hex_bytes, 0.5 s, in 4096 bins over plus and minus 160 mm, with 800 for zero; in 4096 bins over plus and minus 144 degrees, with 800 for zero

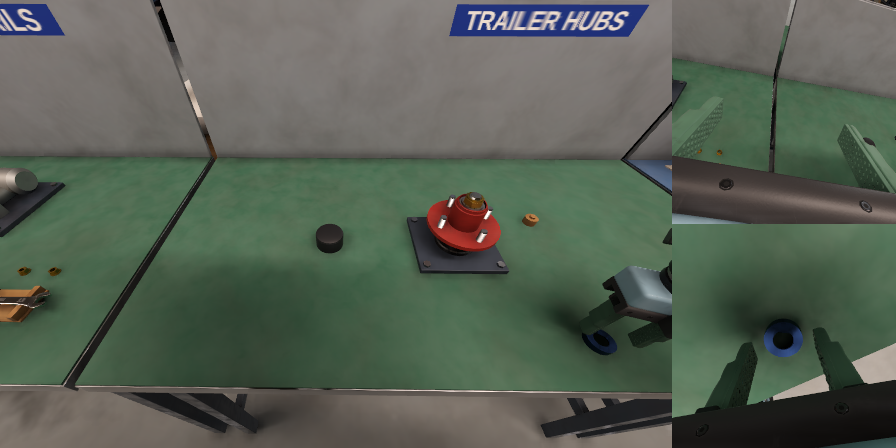R 420 391 159, 0 100 1, 95 0 -30, 55. L -441 39 132, 11 38 92, 99 -2 -11, 110. Base. Camera 428, 0 71 70, 100 0 0

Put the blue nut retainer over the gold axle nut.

7D87EB909800800800811800800800800800800000800800800
